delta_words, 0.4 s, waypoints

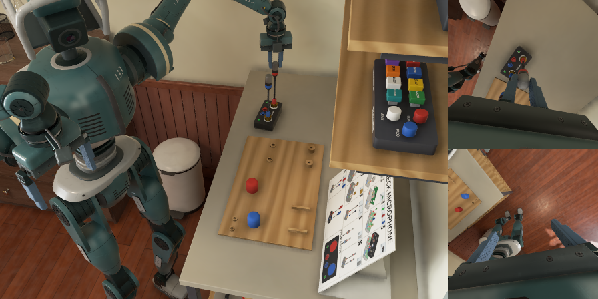R -339 619 567, 0 100 0, -60 0 -80, 110. L 136 920 1394, 0 100 1, 100 0 6, 24. Base. Camera 1152, -4 69 72, 100 6 0

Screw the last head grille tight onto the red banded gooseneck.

R right 0 L down 1 near 1 cw 46 open 11 B500500500
